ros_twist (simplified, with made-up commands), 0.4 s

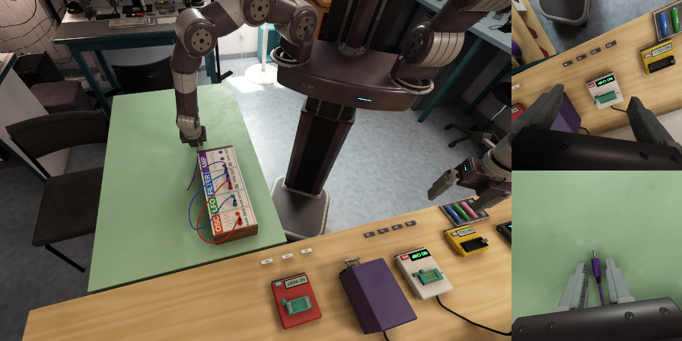R 238 -498 17, -37 -20 -91, -47 88 -1, 28. L 390 327 265, 0 0 -100, 0 100 0, 94. Base. Camera 842 -65 765, -59 -16 -79, -32 95 4

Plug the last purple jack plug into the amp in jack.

right_twist: {linear: {x: 0.001, y: 0.001, z: -0.001}, angular: {x: -0.02, y: 0.00, z: 0.00}}
right_gripper: {position: 0.000}
left_twist: {linear: {x: 0.000, y: 0.001, z: 0.000}, angular: {x: 0.00, y: 0.00, z: 0.00}}
left_gripper: {position: 0.094}
cmd_vel: {linear: {x: 0.000, y: 0.000}, angular: {z: 0.000}}
